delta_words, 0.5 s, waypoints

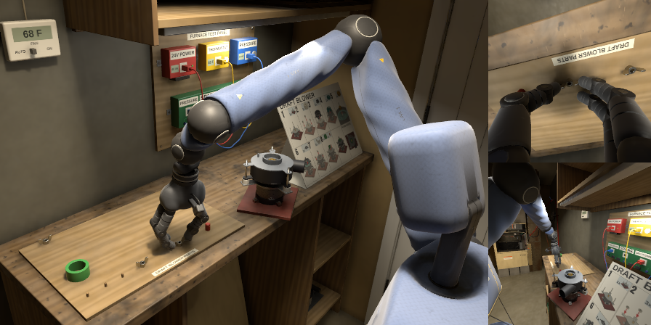R -143 620 875, -13 99 11, -85 -5 -53, 30, tips 0 -28 176, 15 25 178, -15 25 178. Base. Camera 654, 2 42 91, 100 -4 0

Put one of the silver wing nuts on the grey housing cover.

R right 1 up 16 away 3 close 19t500507498i500492498m500494499 B500500500
